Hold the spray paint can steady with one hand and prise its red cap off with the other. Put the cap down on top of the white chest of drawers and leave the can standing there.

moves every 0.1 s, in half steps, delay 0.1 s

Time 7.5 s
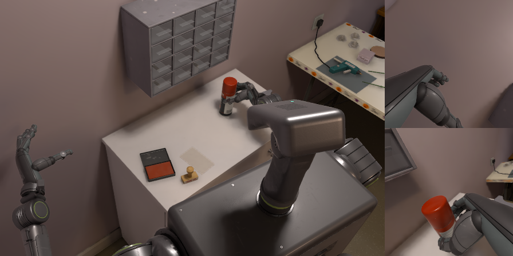C547 R556777560424559527534500594056t518519648i525592649m505593649r485587644l467589630e626752443 L400732448542509590585531457114t518513647i525376648m505376649r485375645l467377622e431763314

R488472479500496500500 L515496504496504502500t500492501i500508501m500508500r500508500l500506503
R474460457503492501500 L537492510493512505500t500490501i500509500m500510500r500510500l500507504
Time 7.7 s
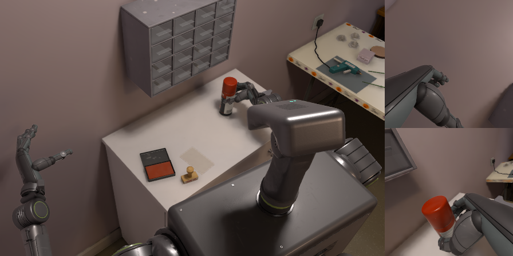C547 R556777560424559527534500594056t518519648i525592649m505593649r485587644l467589630e626752443 L400732448543509590585531457112t518509648i525380649m505379649r485378645l467380624e431763314

R459452433503488501500 L560488517489518509500t500495500i500505500m500505500r500505500
R446452408501482502500 L587486525483526512500t500496500i500503500m500505500r500505500l501505502
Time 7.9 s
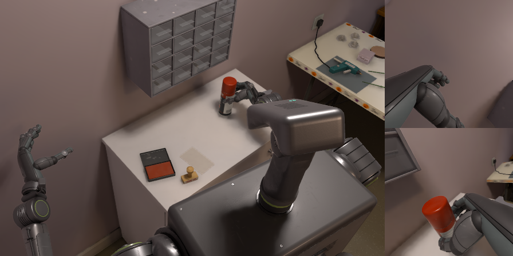C547 R554775558424559526532500595056t517519648i525592649m504593649r485587644l467589630e627752442 L402731449544510589584531455102t518504648i525385650m505384649r485383645l467383625e431763315

R435456393500478500500 L606484532479532516500t500497500i500503500m500504500r500504500l500502501
R428460386500476500500 L619482537475538518500i500502500m500501500
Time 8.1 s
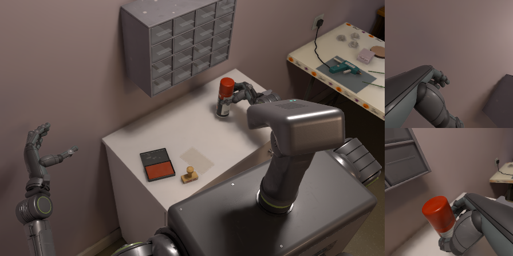C547 R550771551423559523529500596056t517519648i525592649m504593649r485587644l467589630e628754439 L408731451549515586580531449098t518502648i525387650m505386649r485386645l467388628e432763317

R421466382500476500500 L624480539473540518500t500488501i500506500m500503500
R417468381501476502500 L627480540473542518500t500499500i500501500m500501500
